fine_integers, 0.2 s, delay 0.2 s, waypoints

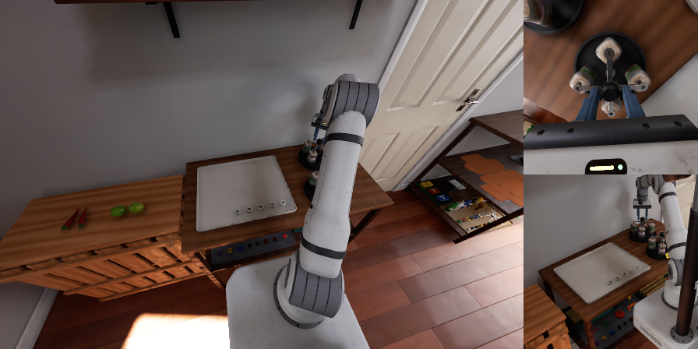R 633 -304 993, 0 0 -100, 71 70 0, 37. Base. Camera 1 133 1527, 65 -14 -74, -22 -98 0
63269,-30395,99332,-12158,-28943,-7,3669,0,0,0

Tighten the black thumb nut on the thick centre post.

63251,-30386,99400,-12233,-28909,-1,0,122,1,0
